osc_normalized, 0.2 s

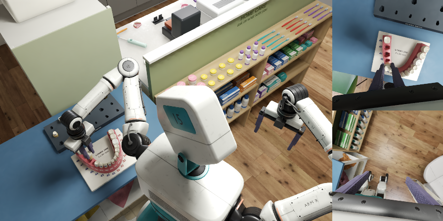R 412 -155 293, 0 0 -100, 0 -100 0, 128. L -43 475 149, 0 0 -100, 99 11 0, 23. Base. Camera -284 -199 1235, 47 40 -79, 61 -79 -4

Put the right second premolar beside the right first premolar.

[0.000, 0.000, 0.000, 0.000, 0.000, 0.000, -1.00, -0.006, 0.002, -0.043, 0.000, 0.000, 0.000, 1.00, 0.000, 0.000, 0.000]
